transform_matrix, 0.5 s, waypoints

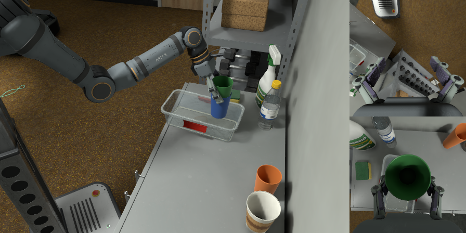R 639 -311 1081, 37 -36 -86, -69 -72 1, 72. L 403 338 1340, 0 0 -100, 0 100 0, 106. Camera 119 -948 1678, 35 67 -66, 88 -47 -1
right matrix: 0.621 -0.692 0.367 0.639 -0.590 -0.721 -0.362 -0.311 0.516 0.008 -0.857 1.081; gripper: 0.072
left matrix: -1.000 0.000 -0.002 0.403 0.000 1.000 0.002 0.338 0.002 0.002 -1.000 1.340; gripper: 0.106

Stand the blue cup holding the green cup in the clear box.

right matrix: 0.655 -0.647 0.391 0.652 -0.555 -0.762 -0.333 -0.272 0.514 0.001 -0.858 1.080; gripper: 0.063
left matrix: -1.000 0.000 -0.001 0.403 0.000 1.000 0.000 0.339 0.001 0.000 -1.000 1.340
